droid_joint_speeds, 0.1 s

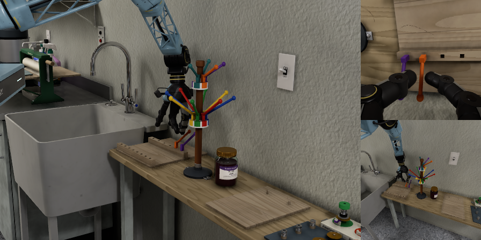R joints -13 64 34 82 -52 56 -48, 710 381 106, 4 -19 -98, -43 88 -19, 12, tips 0 -19 176, 30 125 156, 0 16 178, -30 125 156. Torso joints 606. Camera 579 -1423 612, 7 96 -25, 100 -7 1

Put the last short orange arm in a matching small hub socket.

[-0.01, 0.02, -0.02, 0.01, -0.01, -0.04, 0.02, 0.92, 0.000, 0.000, 0.000, 0.000, 0.000, 0.000, 0.000, 0.000, 0.000, 0.000, 0.000, 0.000, 0.000]
